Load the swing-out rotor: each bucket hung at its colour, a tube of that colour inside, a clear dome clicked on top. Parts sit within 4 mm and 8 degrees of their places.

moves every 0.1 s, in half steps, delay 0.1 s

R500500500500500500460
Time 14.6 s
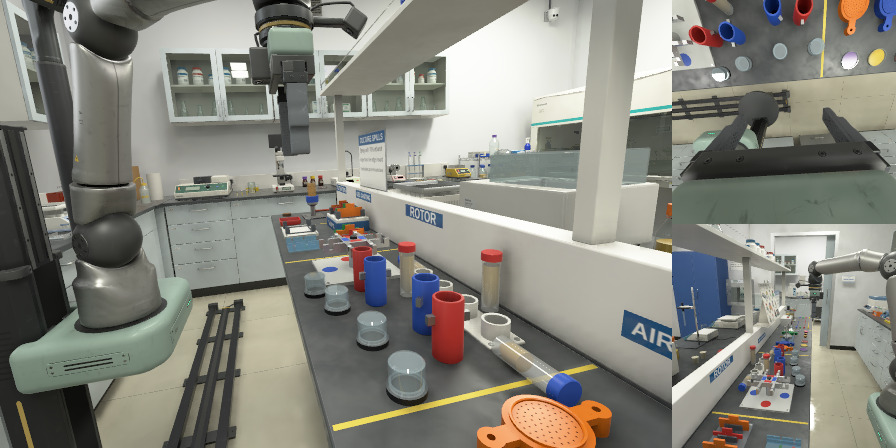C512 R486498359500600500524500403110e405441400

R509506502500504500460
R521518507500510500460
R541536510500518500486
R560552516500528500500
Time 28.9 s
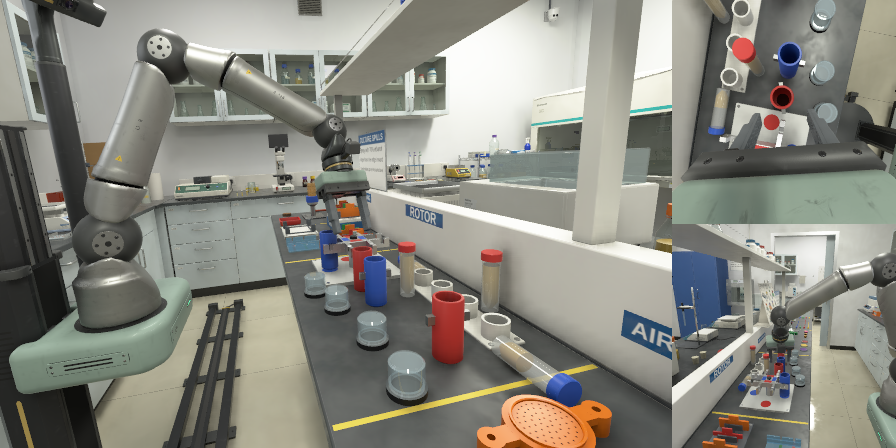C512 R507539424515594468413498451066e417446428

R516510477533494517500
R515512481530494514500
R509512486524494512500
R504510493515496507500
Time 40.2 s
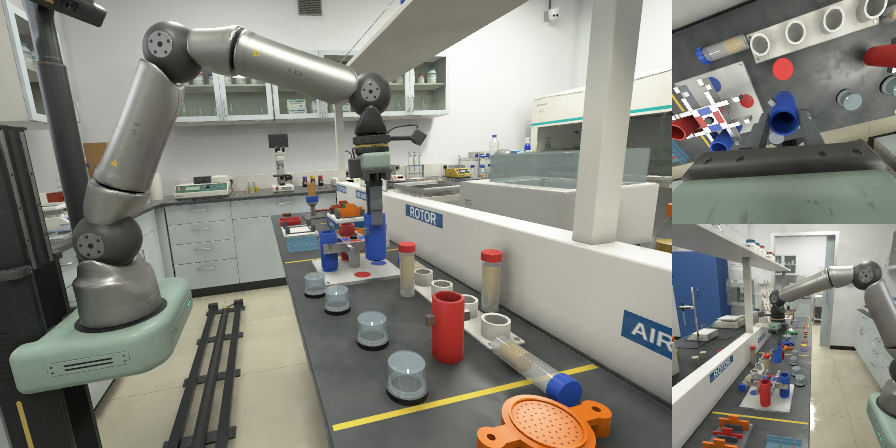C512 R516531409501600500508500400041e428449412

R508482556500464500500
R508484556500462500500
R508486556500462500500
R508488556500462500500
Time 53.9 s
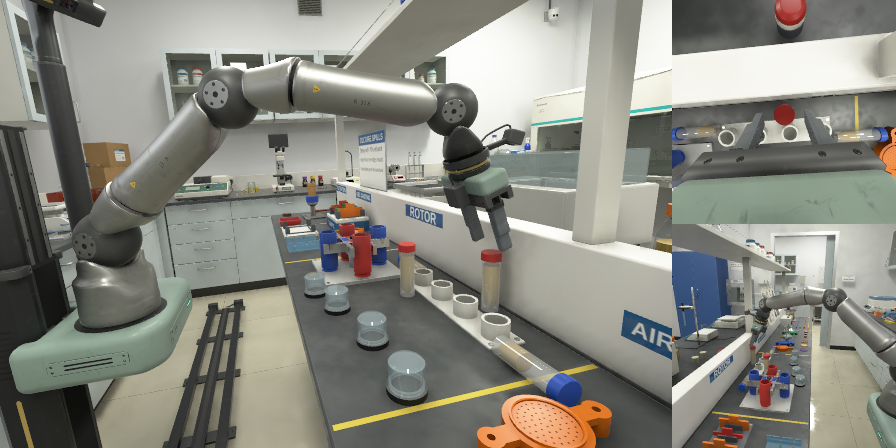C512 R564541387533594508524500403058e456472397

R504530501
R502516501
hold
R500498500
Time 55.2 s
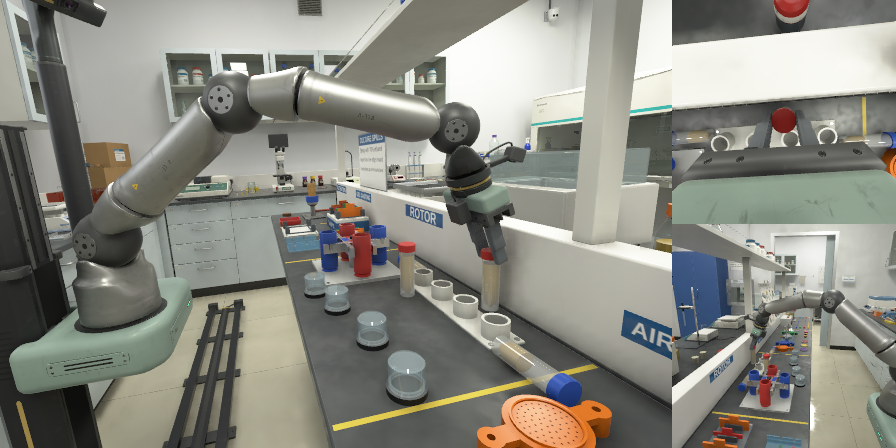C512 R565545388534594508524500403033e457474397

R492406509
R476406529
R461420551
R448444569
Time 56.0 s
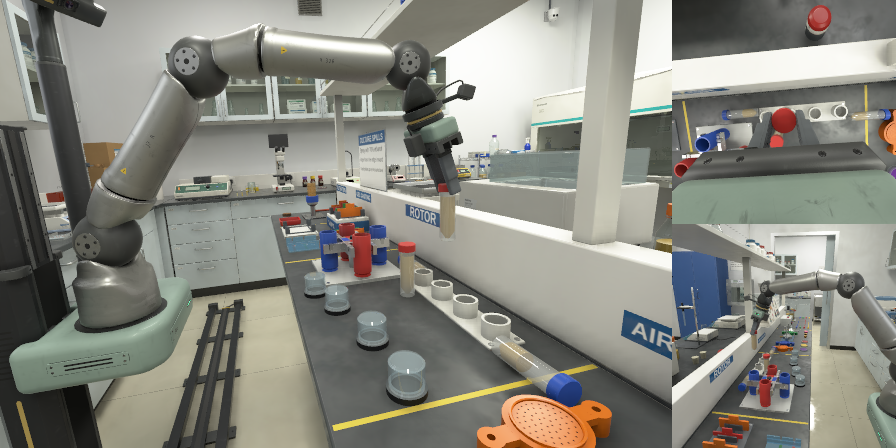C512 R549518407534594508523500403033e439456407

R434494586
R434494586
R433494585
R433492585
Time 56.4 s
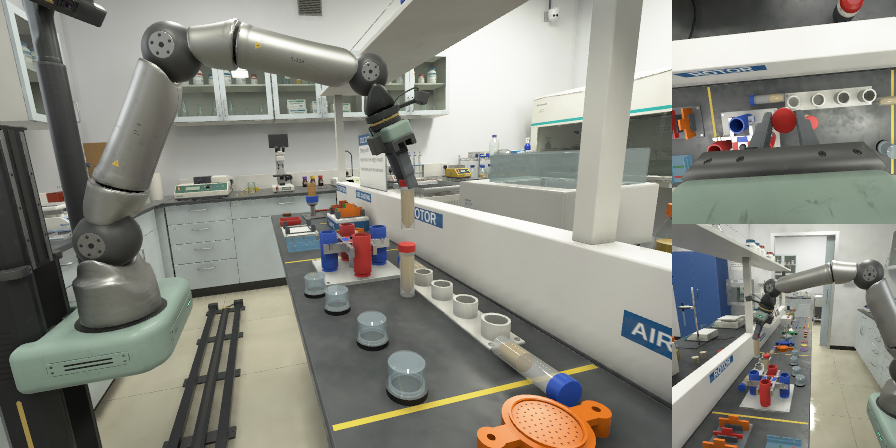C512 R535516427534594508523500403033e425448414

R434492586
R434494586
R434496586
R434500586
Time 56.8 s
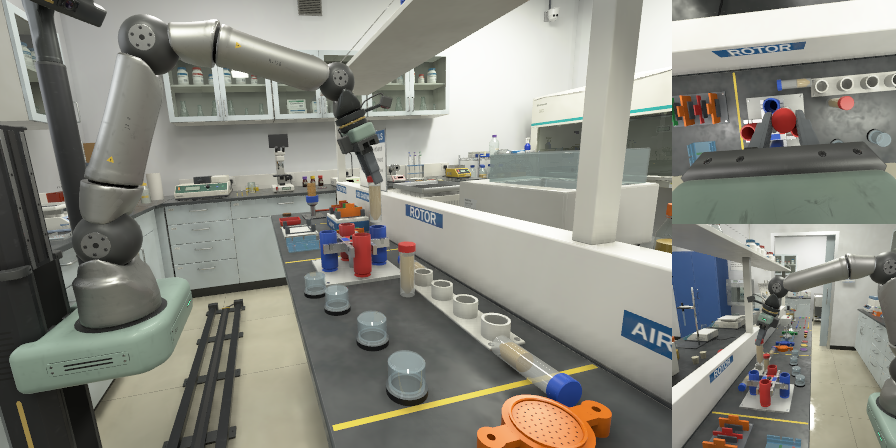C512 R519515446534594508524500403033e414443418

R437504583
R452510561
R469514537
R486510517
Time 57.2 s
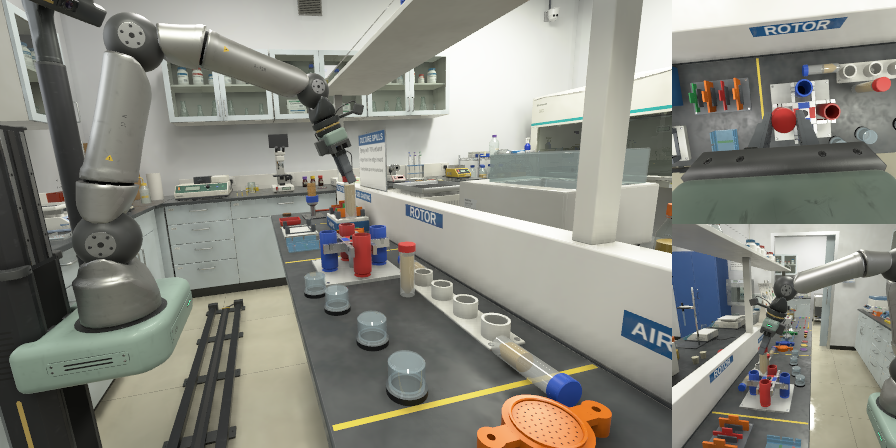C512 R506516463534594508523500403033e407441420

hold
hold
hold
hold
R502514501
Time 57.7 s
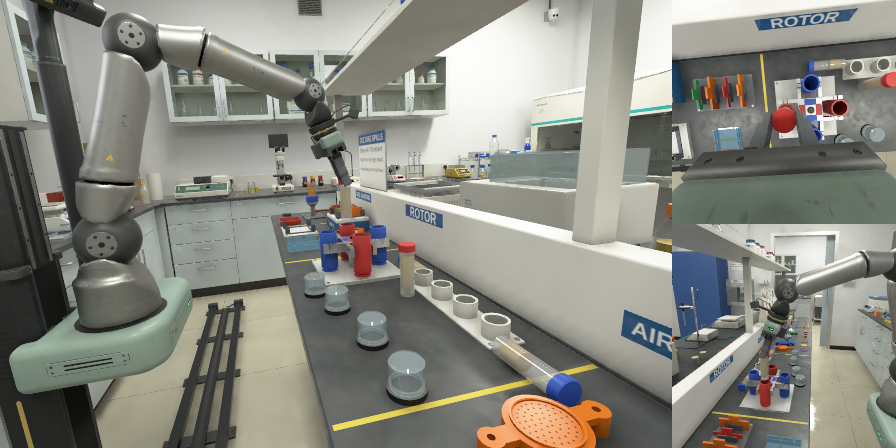C512 R504517465533594508524500403033e406441420

R502528501
R500542500
R498554499
R500572500
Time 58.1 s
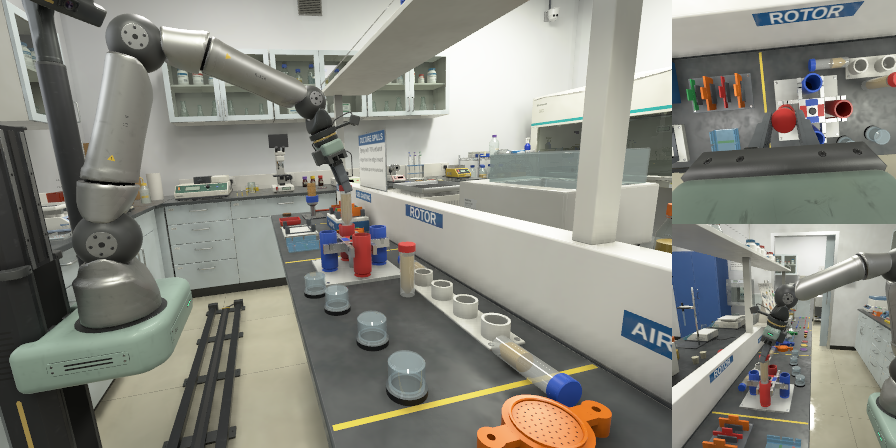C512 R505523465533594508524500403033e408441421

R500582500
R500566500
R500538500
R500516500
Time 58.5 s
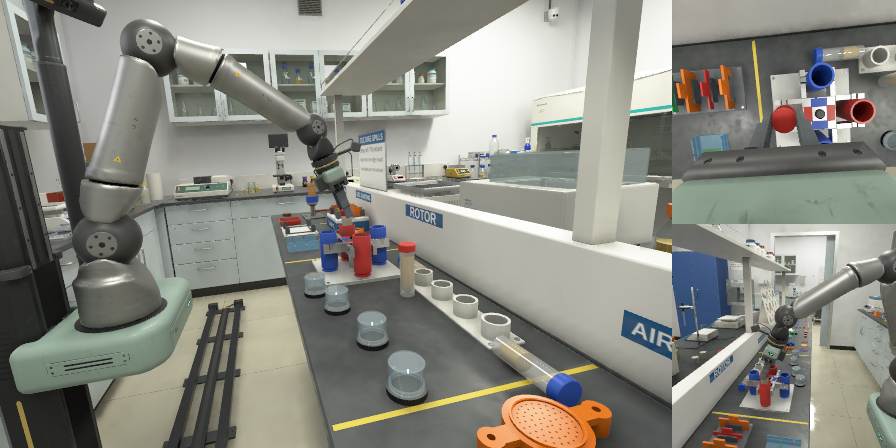C512 R505539465533594508524500403033e413443423

hold
hold
R500502500500500500525
hold
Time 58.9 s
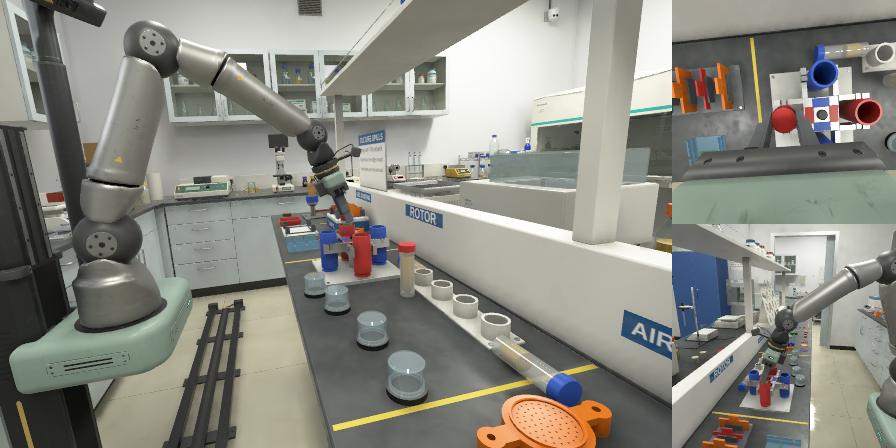C512 R505541465533594508524500403033e413444424

hold
hold
R500486500
R503466497
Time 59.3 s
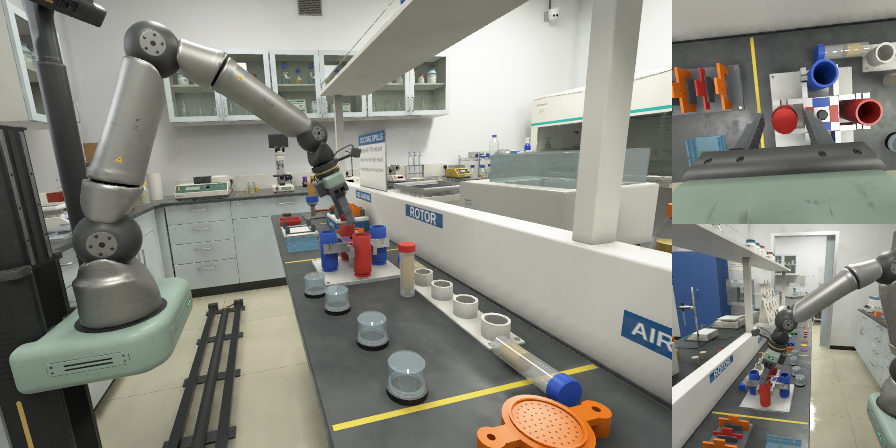C512 R505541465533594508524500403058e413444424

R508448484500508503500
R518438463501520508500
R528446440503528513500
R535468423503534513500
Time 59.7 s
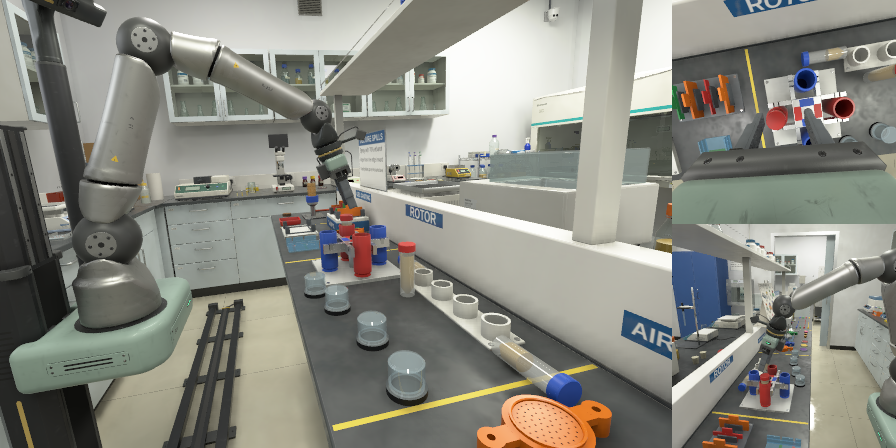C512 R507529459530595506514502401058e411443422

R540492417503536515500
R542508415503534515500
R542516415503534513500
R539518415503536513500
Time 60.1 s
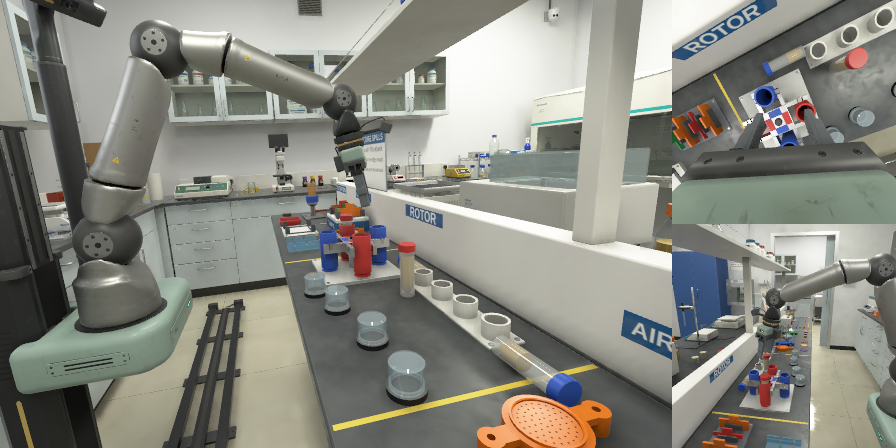C512 R516527440520598501486504401058e418445420

R540520417503536515500
R542522415503534515500
R540522417503534513500
R539526418503536513500
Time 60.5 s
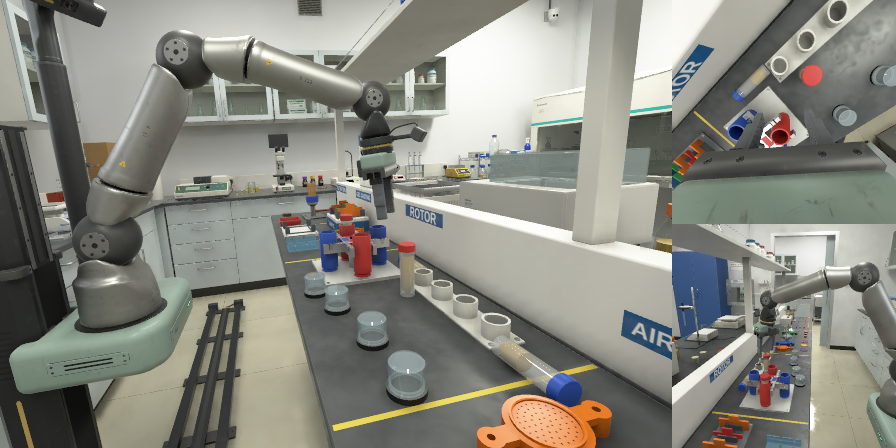C512 R525532421509600499460503409058e431451418

R534528430503530513500
R525526451502522510500
R512518473501514506500
R503508490
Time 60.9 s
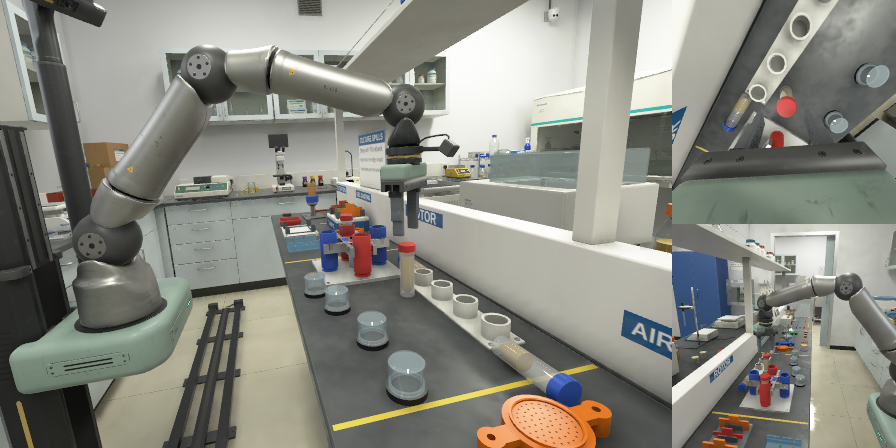C512 R532538408501600500441500419058e443459414

hold
hold
hold
R499524502
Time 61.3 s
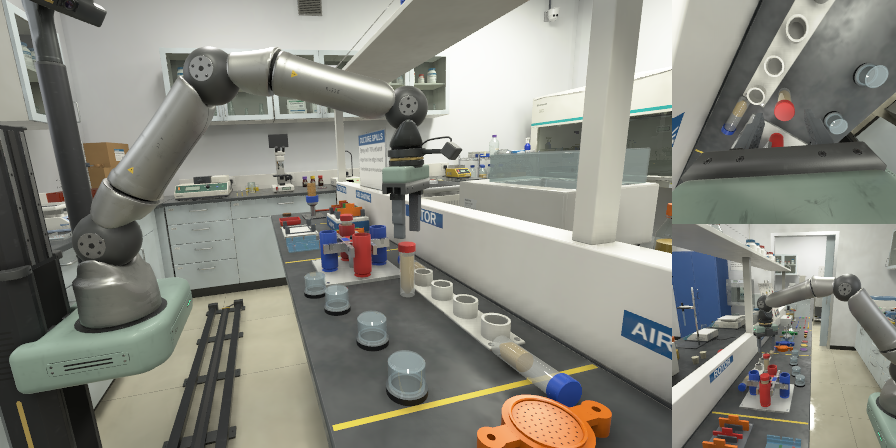C512 R532538407500600500440500420058e444460414

R499548502
R499546502
R500530500
R500516500
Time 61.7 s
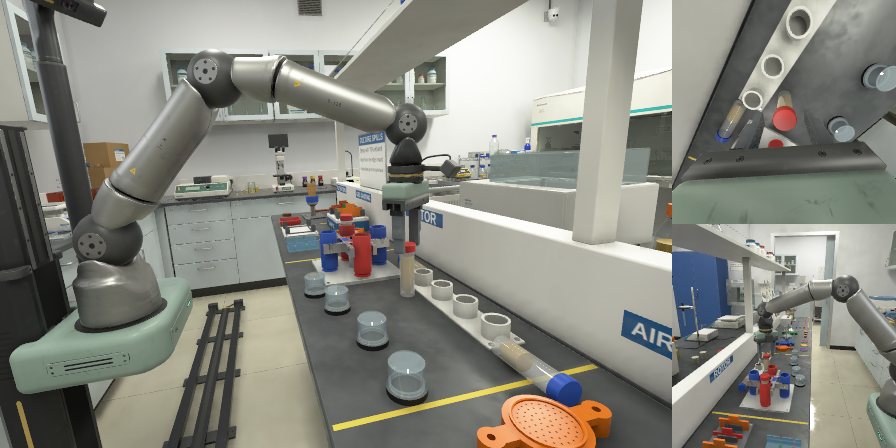C512 R532546408500600500441500420058e445461414

hold
hold
R500500500500500500469
R500500500
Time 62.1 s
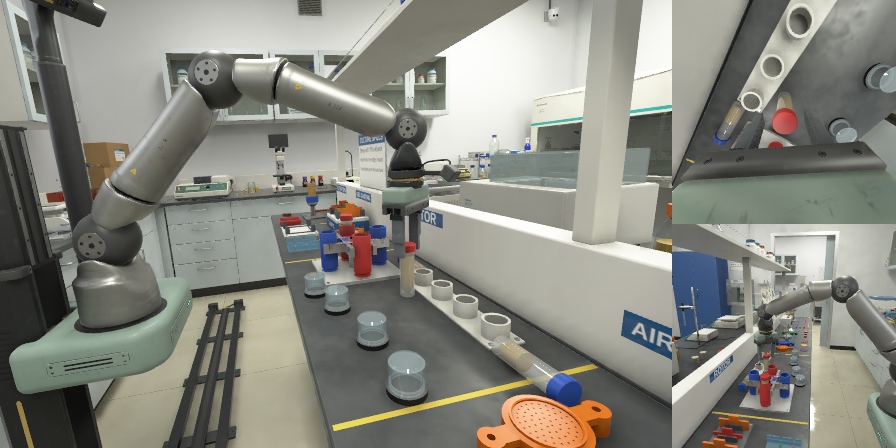C512 R532548408500600500441500420058e446461414

hold
hold
R500496500
R500482500500506500500
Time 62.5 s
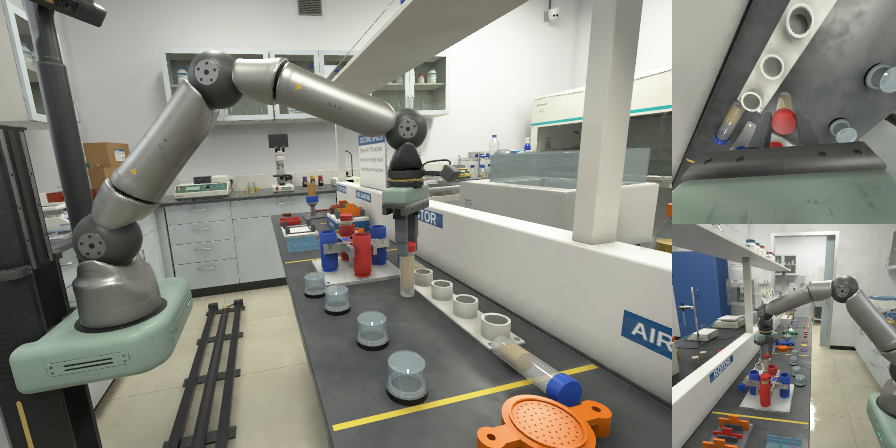C512 R532548408500600500441500420033e446461414

R499462502500512500500
R495434506500522500500
R490414512500534500500
R475414531500538500500
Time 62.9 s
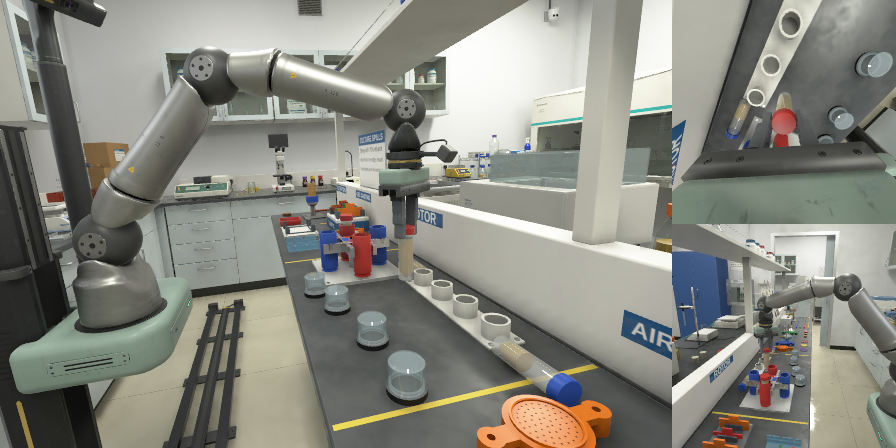C512 R531536409500600500430500428033e443459415

R459428549500538500500
R452438559500538500500
R448444563500538500500
R446456569500538500500
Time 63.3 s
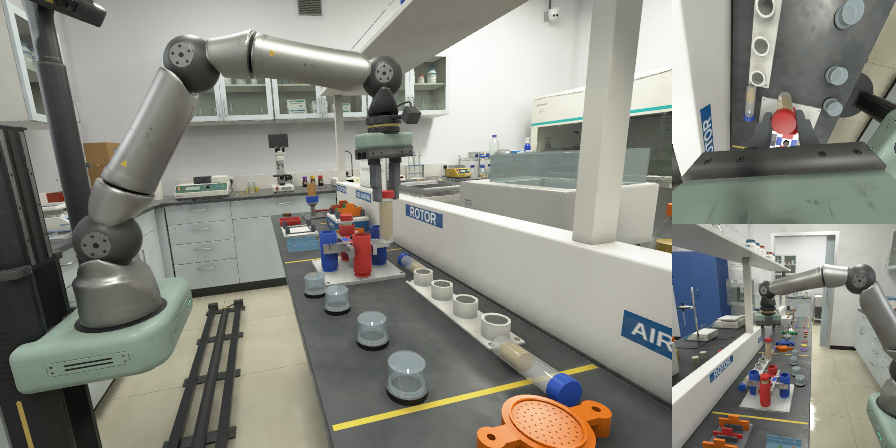C512 R522521420501600500412501452033e433452419

R446472569502536501500
R461498551502528501500
R476516529500518500500
R489514514
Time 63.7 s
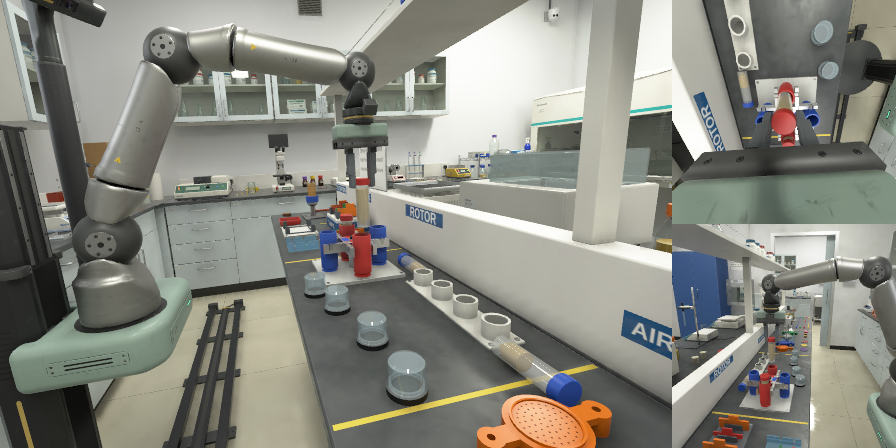C512 R512517432501600500403501474033e423447423

R496504505500502500500
hold
hold
R501512498
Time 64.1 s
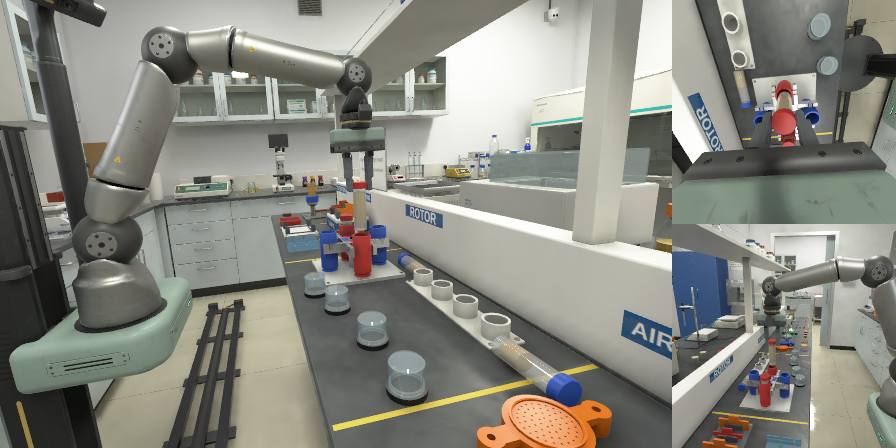C512 R511518433501600500403501477033e422447423

R501526498
R500542500
R500554500
R500572500
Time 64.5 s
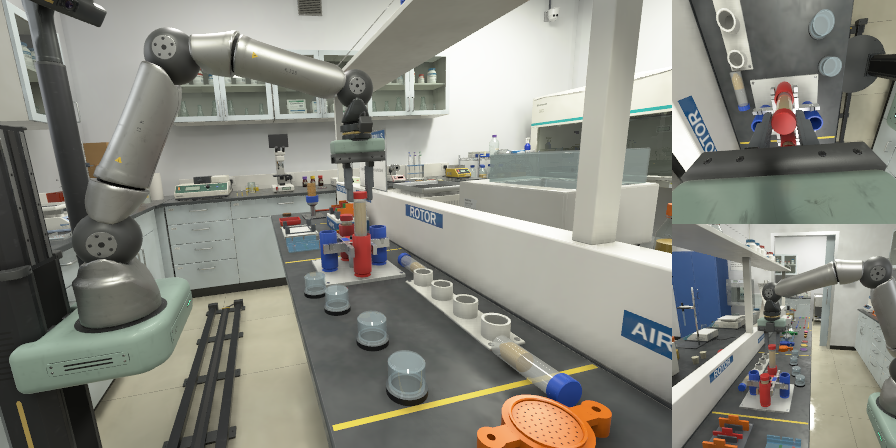C512 R511525433501600500403501477033e422447423

R500582500
R500564500
R500538500
R500518500
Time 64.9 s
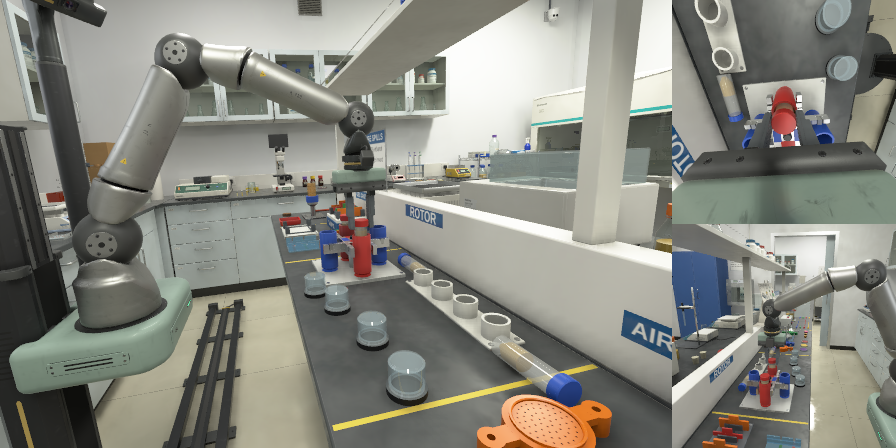C512 R511540433501600500403500477033e426449425

hold
hold
R500500500500500500525
hold
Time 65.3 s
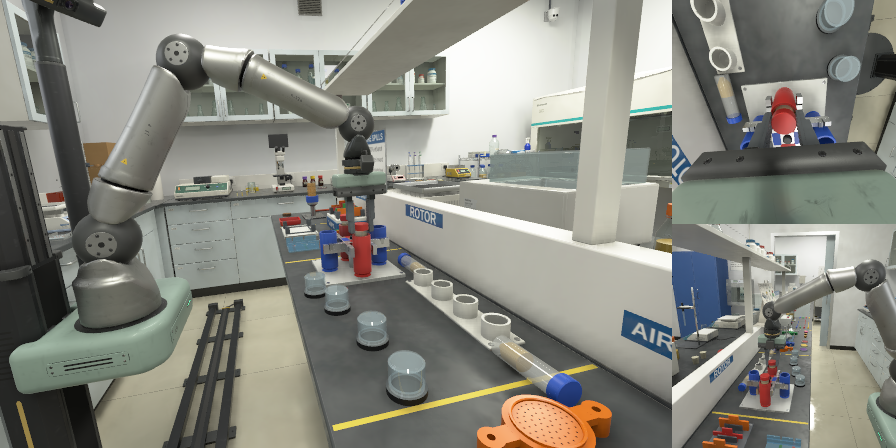C512 R511542433500600500403500477038e427450425

hold
hold
R501490498
R503472500
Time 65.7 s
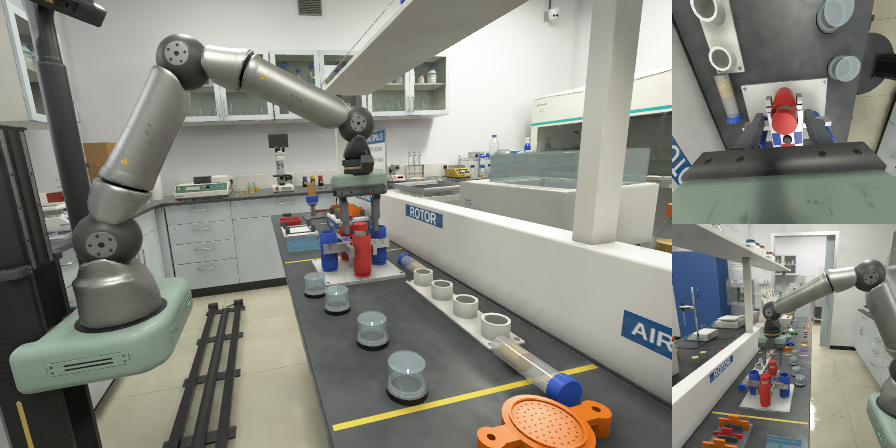C512 R511541433500600500403500477058e427450425

R513448503501500498500
R531428507501500496500
R556446510501500493500
R581494515502500491500
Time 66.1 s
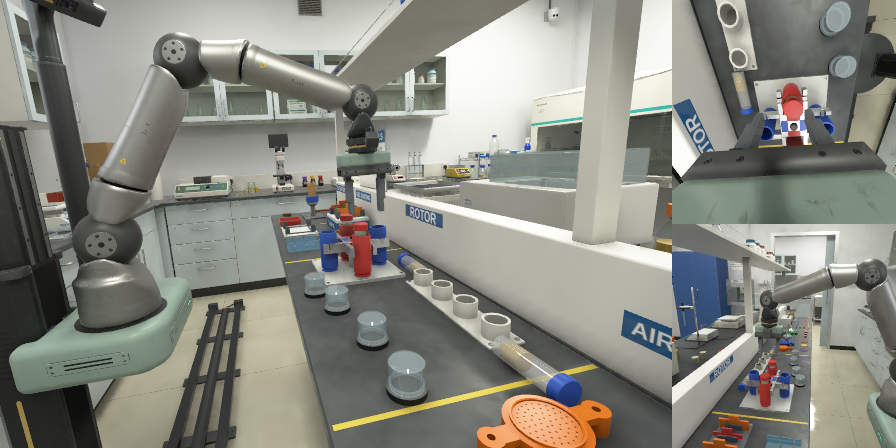C512 R518528435504600501403504477058e428450425

R591538518502500491500
R587562517502500491500
R575576516503500490500
R562588513503500490500
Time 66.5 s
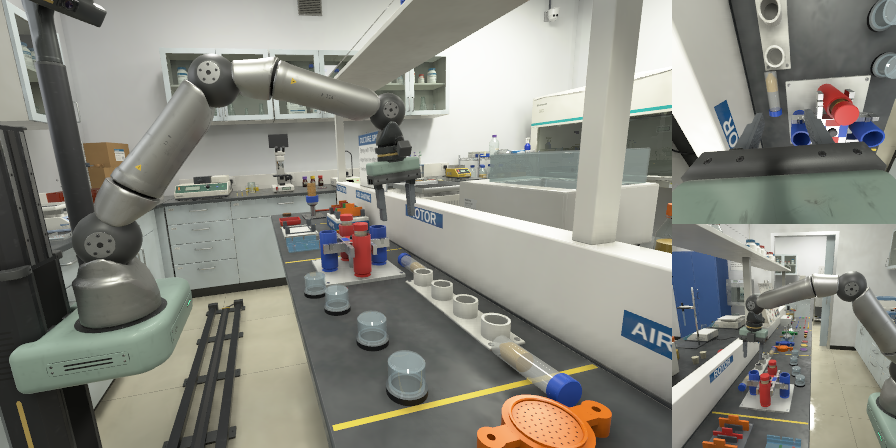C512 R535538438509600502403509477058e440458428

R542582509503500490500
R522564505
R507538501501500496500
R502516501
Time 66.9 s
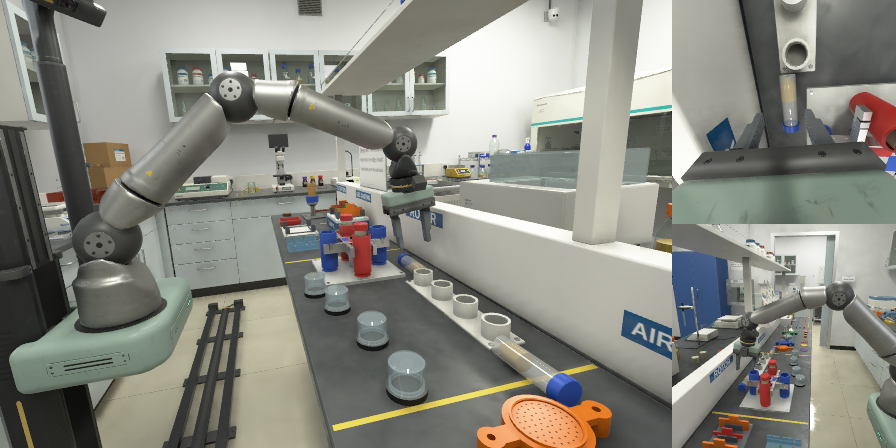C512 R543553439514599504404515477058e448466429

hold
hold
hold
R500500500500500500482
hold
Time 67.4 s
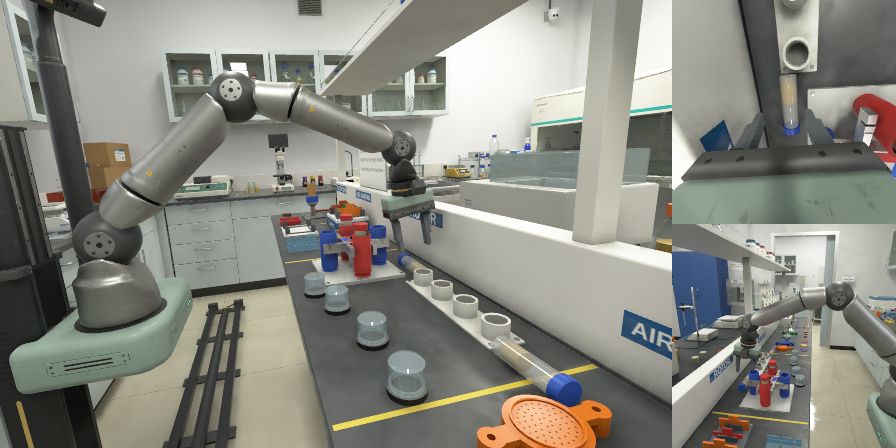C512 R543554440515599504404516477058e449466430

hold
hold
R500512500
R498530499
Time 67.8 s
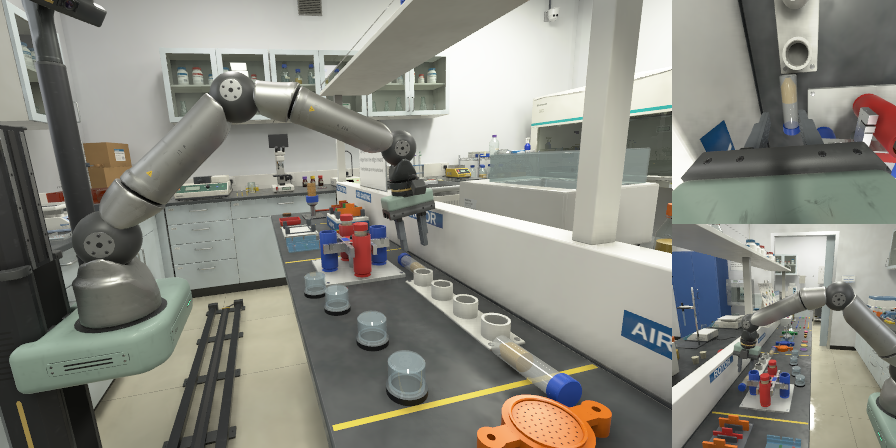C512 R543554440516599504404516477040e449466430

R498544499
R500548500
R500542500
R500530500
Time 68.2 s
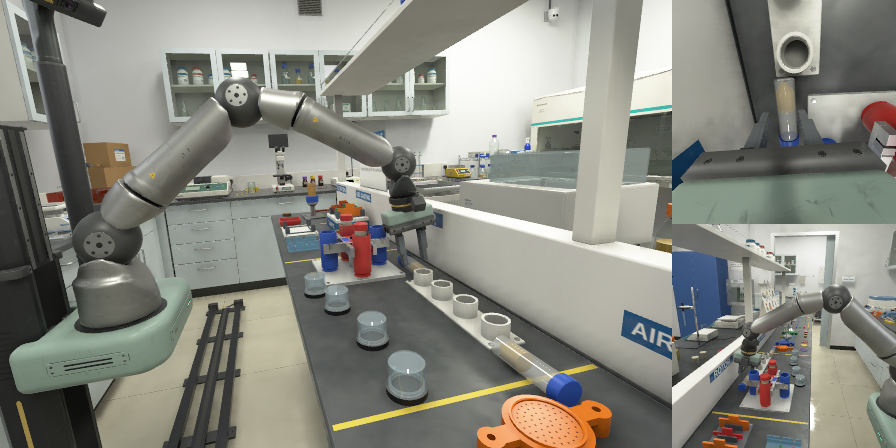C512 R543564440515599504404516477040e451469430

R500516500
hold
hold
hold
R500500500500502500479
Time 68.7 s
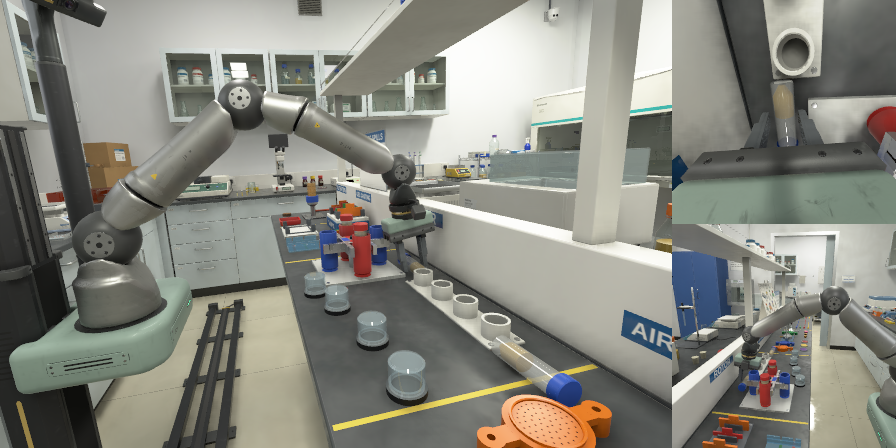C512 R543567440515599504404516477040e452470431

hold
hold
hold
R500490500500498500500
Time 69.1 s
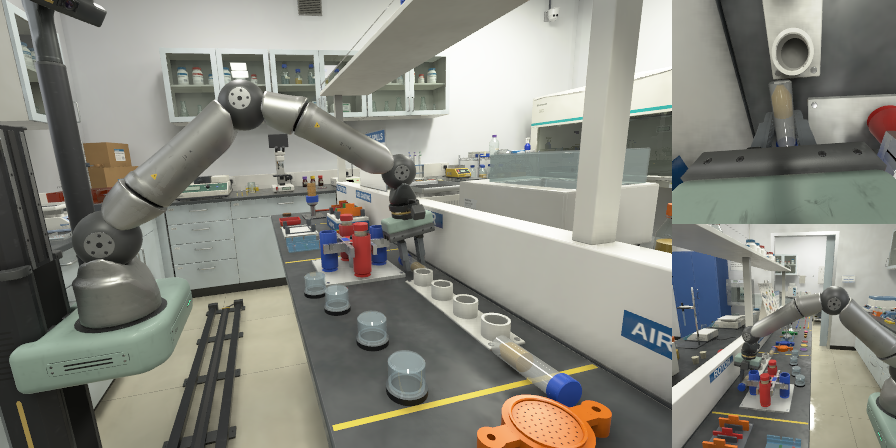C512 R543567440515599504404516478027e452470431

R500472500500496500500
R498446499500492500500
R498418496500488500500
R494406479500484500500
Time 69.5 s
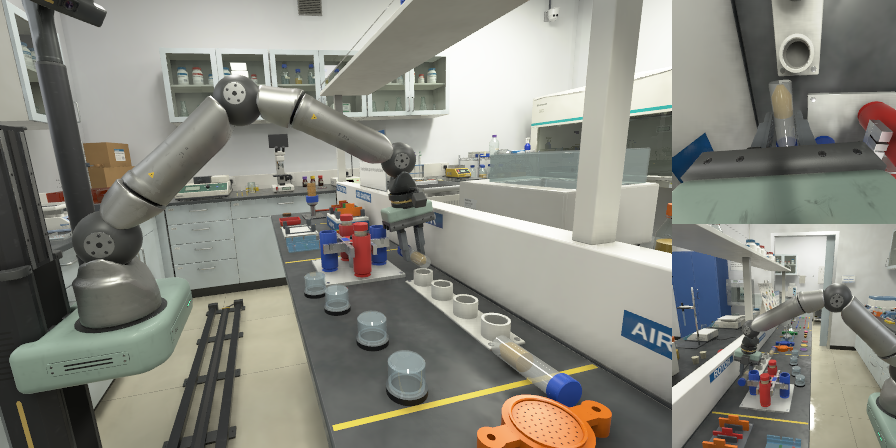C512 R542558439515599504405516473027e450468430

R484414456500482500500
R477444434500482500500
R472482415500484500500
R471514406499484502500
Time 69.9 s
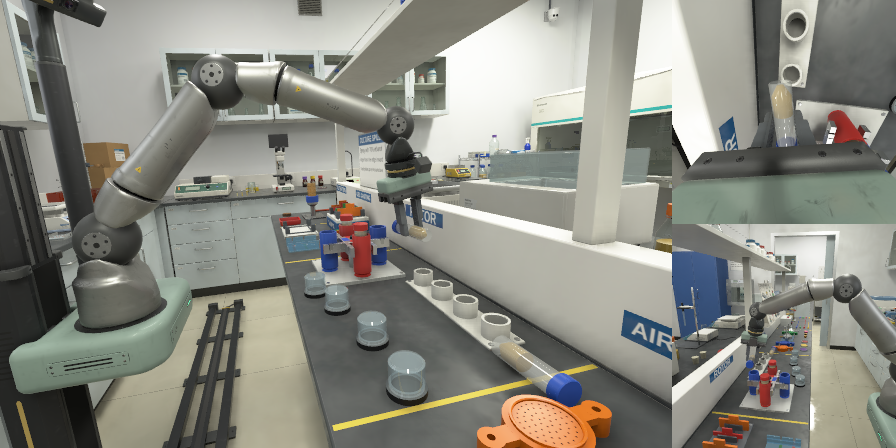C512 R538543428515599506410517461027e443460423

R470534408499484502500
R470544411500482500500
R470546411500482500500
R472550412500484500500
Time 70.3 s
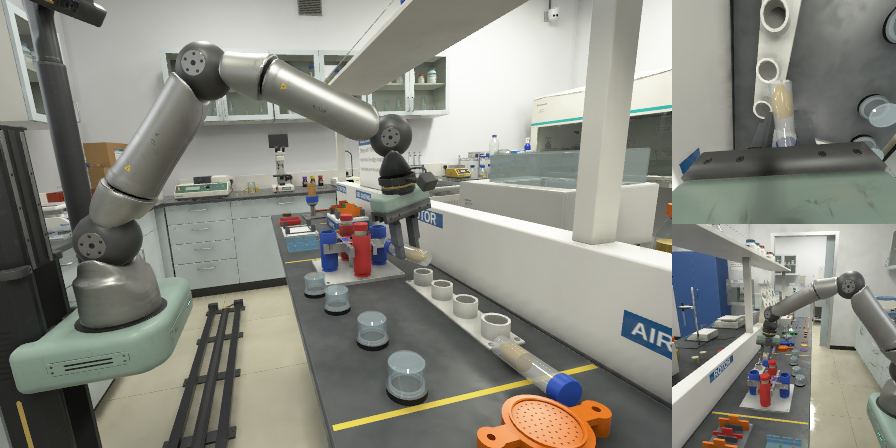C512 R532550407514599508416516449027e441457413

R474558419500484500500
R477554434500486500500
R484542456500490500500
R492532478499494502500
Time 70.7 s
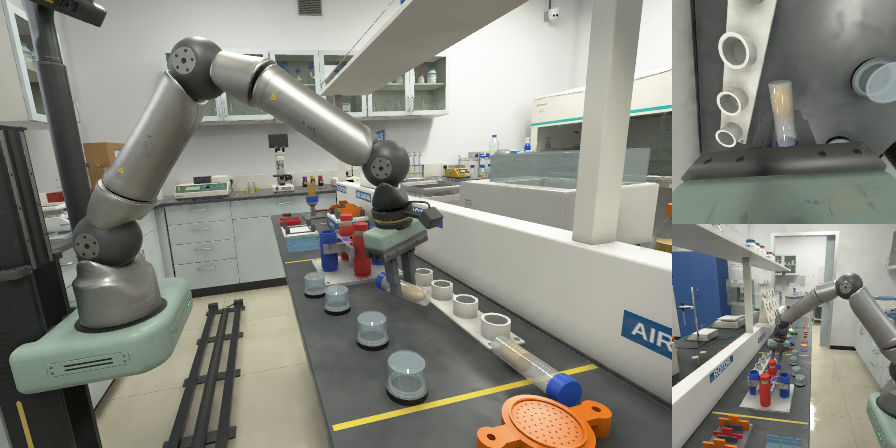C512 R526562391513599510422516440027e442458404

R498526493
R500516500
R500506500
hold
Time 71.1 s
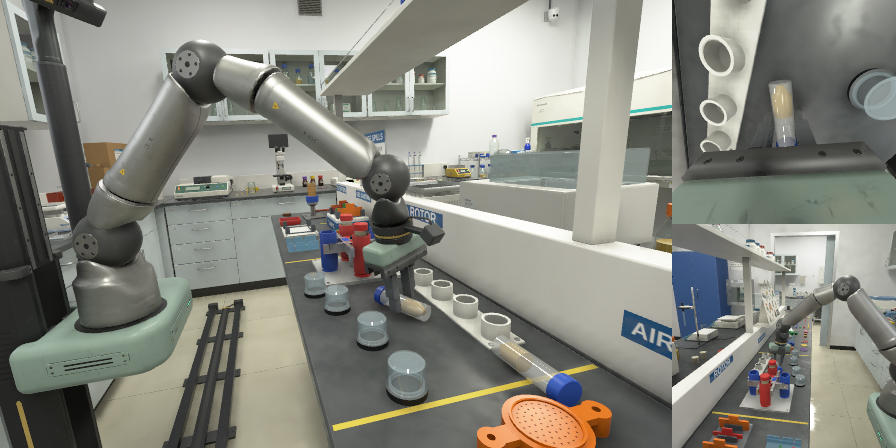C512 R526567389512599510423515438027e444460402

hold
R500500500501500498531
hold
R500500500500500500500
hold
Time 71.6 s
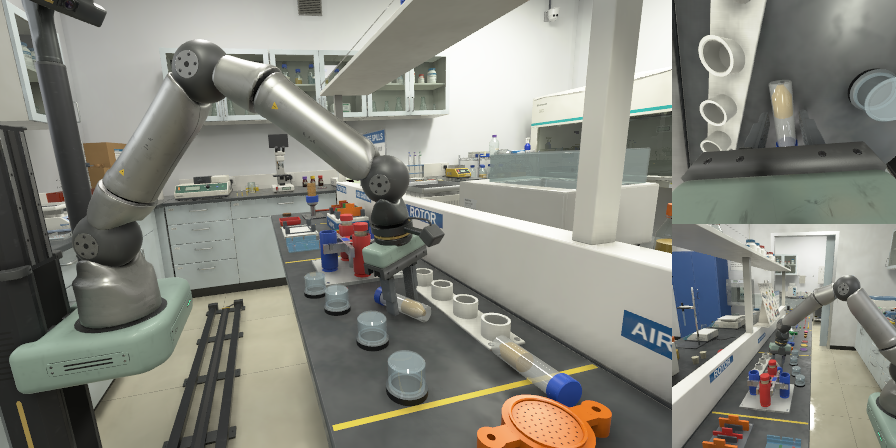C512 R526567389513599510423516438057e444460402

R494498508494500501500
R482496522483500502500
R472498537473500501500
R464504543467500502500
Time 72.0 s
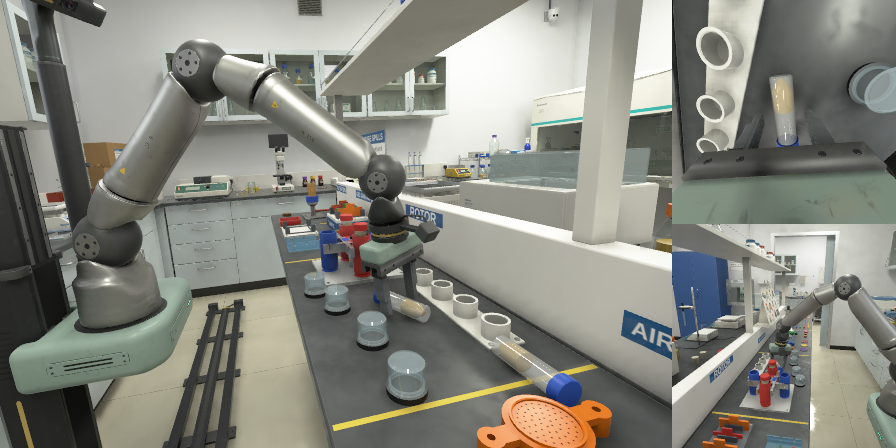C512 R524567391512599504423512437058e443459406

R471504535473500501500
hold
hold
R500500500
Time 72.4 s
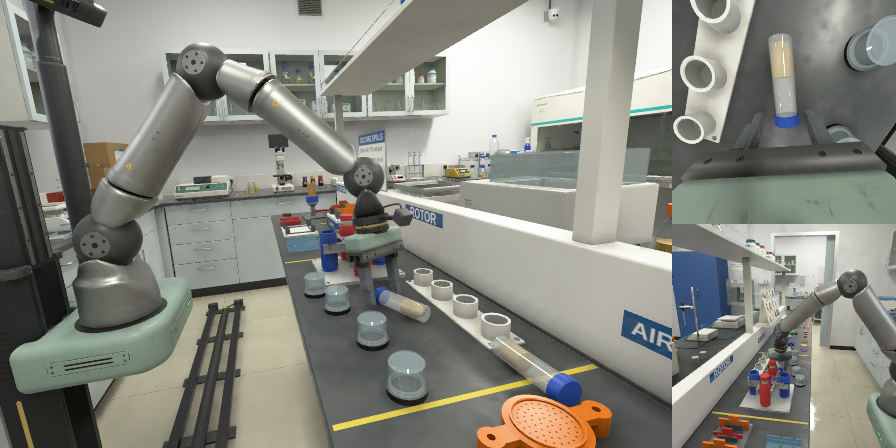C512 R518567398512598487423501436058e439456418

hold
R500500500500500500463
hold
hold
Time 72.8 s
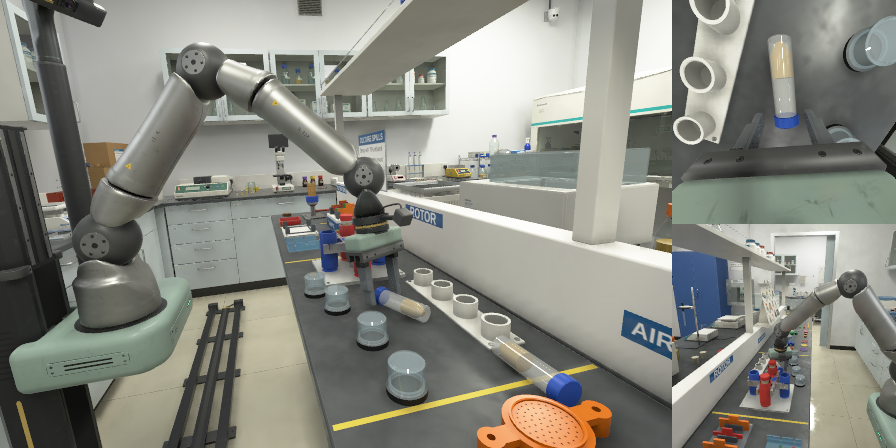C512 R518567398512598487423500436057e439456418

hold
hold
hold
R500488500
R499464502
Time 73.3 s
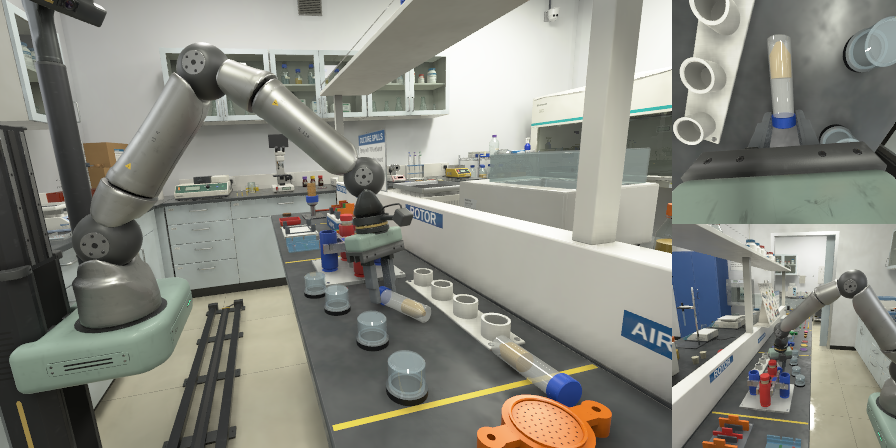C512 R518567398511598487423500437032e439456418

R495444509504502501500
R488432521513508503500
R483434530523512503500
R482444534530514504500
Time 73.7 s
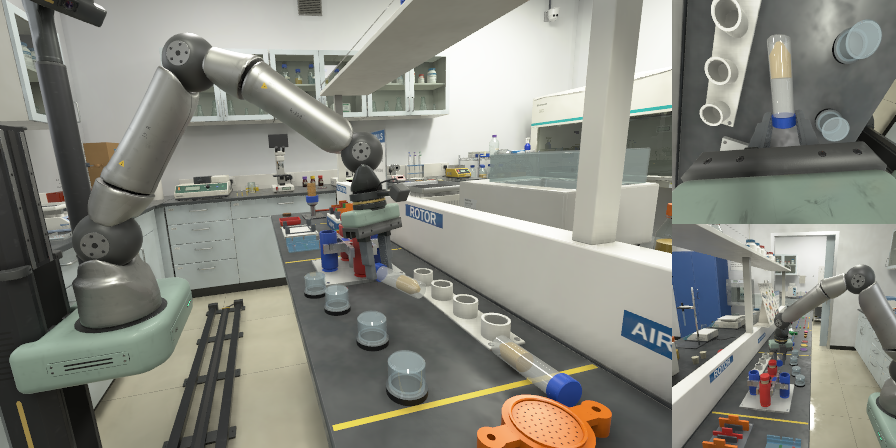C512 R517554401510599493420504440032e434452417

R482452534532516505500
R481454536533518507500
R481454536535518505500
R481456536535518505500
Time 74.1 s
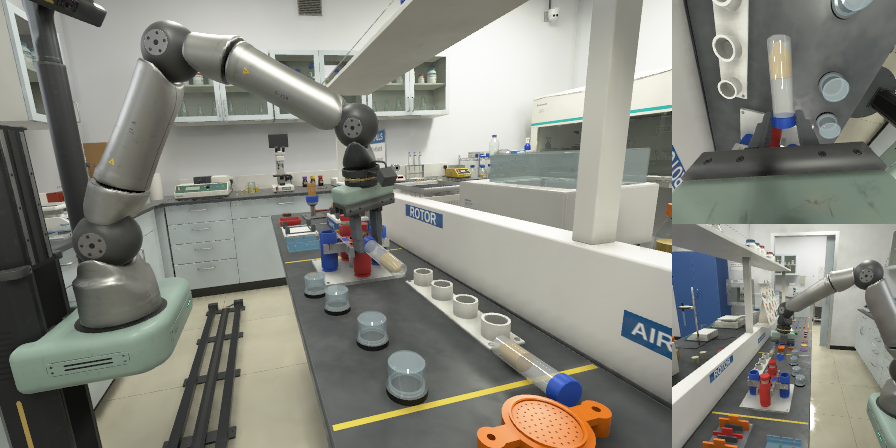C512 R512543409507598517413514453032e427449412

R479456537535516505500
R479456537535516505500
R481456536535518505500
R482456537535518505500
